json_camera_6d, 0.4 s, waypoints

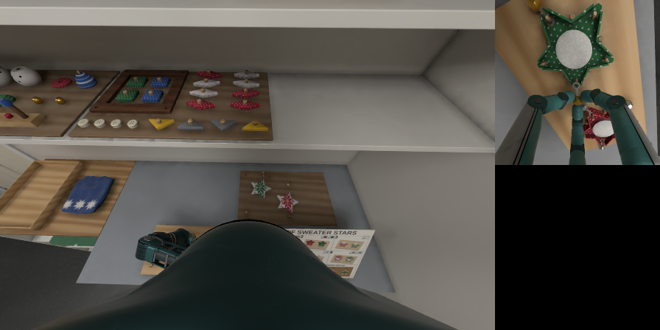R -290 381 788, 0 56 83, -80 50 -34, 13, tips 0 -14 152, 12 7 152, -14 8 152. Base. Camera 922, 0 -56 -83
{"arm": {"position": [-0.290, 0.381, 0.788], "rotation": [0.603, 0.659, -0.449, -0.798, 0.497, -0.341], "gripper": 0.013, "thumb": [0.000, -0.014, 0.152], "index": [0.012, 0.007, 0.152], "middle": [-0.014, 0.008, 0.152]}, "base": [0.000, 0.000, 0.000]}

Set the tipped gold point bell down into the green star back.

{"arm": {"position": [-0.290, 0.382, 0.789], "rotation": [0.601, 0.659, -0.451, -0.799, 0.495, -0.341], "gripper": 0.000, "thumb": [0.000, -0.010, 0.150], "index": [0.006, 0.005, 0.149], "middle": [-0.008, 0.005, 0.149]}, "base": [0.000, 0.000, 0.000]}
